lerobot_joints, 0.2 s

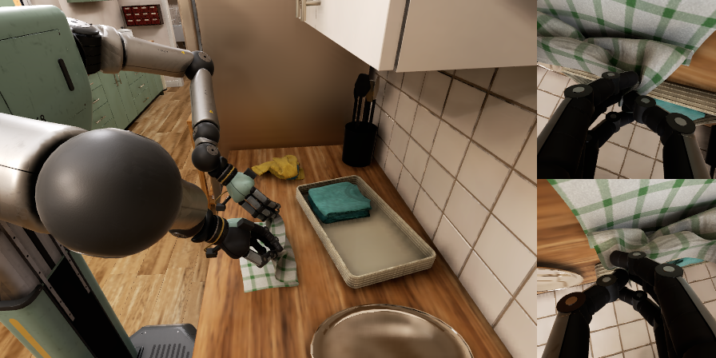R joints 88 22 -134 117 -19 -64 64, 522 -43 996, 72 20 -66, -11 98 17, 0, tips 0 -7 144, 23 -7 143, 0 8 149, -23 -5 144. L joints 69 46 -115 120 1 -59 27, 527 99 1001, 71 -21 -67, 2 96 -28, 0, tips 0 6 144, 23 2 144, 0 -12 148, -23 6 143. Torso joints 916. Base. Camera 524 -529 1524, 0 84 -55, 100 -3 -4
{"right_j1.pos": 87.9, "right_j2.pos": 21.8, "right_j3.pos": -133.8, "right_j4.pos": 116.8, "right_j5.pos": -19.2, "right_j6.pos": -64.5, "right_j7.pos": 63.9, "right_grip.pos": 0, "right_thumb_x.pos": 0.0, "right_thumb_y.pos": -6.6, "right_thumb_z.pos": 143.9, "right_index_x.pos": 23.0, "right_index_y.pos": -6.9, "right_index_z.pos": 143.2, "right_middle_x.pos": 0.0, "right_middle_y.pos": 8.5, "right_middle_z.pos": 149.4, "right_ring_x.pos": -23.0, "right_ring_y.pos": -5.3, "right_ring_z.pos": 143.7, "left_j1.pos": 68.9, "left_j2.pos": 45.8, "left_j3.pos": -115.3, "left_j4.pos": 120.4, "left_j5.pos": 1.4, "left_j6.pos": -59.0, "left_j7.pos": 27.5, "left_grip.pos": 0, "left_thumb_x.pos": 0.0, "left_thumb_y.pos": 5.6, "left_thumb_z.pos": 143.7, "left_index_x.pos": 23.0, "left_index_y.pos": 2.2, "left_index_z.pos": 144.2, "left_middle_x.pos": 0.0, "left_middle_y.pos": -11.7, "left_middle_z.pos": 148.2, "left_ring_x.pos": -23.0, "left_ring_y.pos": 5.7, "left_ring_z.pos": 142.6, "t1.pos": 915.7, "forward.pos": 0.0, "left.pos": 0.0, "turn_left.pos": 0.0}

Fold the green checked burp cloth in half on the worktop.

{"right_j1.pos": 87.5, "right_j2.pos": 24.5, "right_j3.pos": -128.4, "right_j4.pos": 117.1, "right_j5.pos": -26.1, "right_j6.pos": -62.1, "right_j7.pos": 65.8, "right_grip.pos": 0, "right_thumb_x.pos": 0.0, "right_thumb_y.pos": 3.2, "right_thumb_z.pos": 138.9, "right_index_x.pos": 23.0, "right_index_y.pos": -6.3, "right_index_z.pos": 144.0, "right_middle_x.pos": 0.0, "right_middle_y.pos": -7.4, "right_middle_z.pos": 142.9, "right_ring_x.pos": -23.0, "right_ring_y.pos": -6.0, "right_ring_z.pos": 143.2, "left_j1.pos": 69.2, "left_j2.pos": 46.1, "left_j3.pos": -109.6, "left_j4.pos": 121.0, "left_j5.pos": -11.0, "left_j6.pos": -58.9, "left_j7.pos": 34.6, "left_grip.pos": 0, "left_thumb_x.pos": 0.0, "left_thumb_y.pos": -6.9, "left_thumb_z.pos": 136.9, "left_index_x.pos": 23.0, "left_index_y.pos": 4.0, "left_index_z.pos": 142.7, "left_middle_x.pos": 0.0, "left_middle_y.pos": 3.0, "left_middle_z.pos": 142.3, "left_ring_x.pos": -23.0, "left_ring_y.pos": 5.8, "left_ring_z.pos": 142.7, "t1.pos": 916.3, "forward.pos": 0.0, "left.pos": 0.0, "turn_left.pos": 0.0}
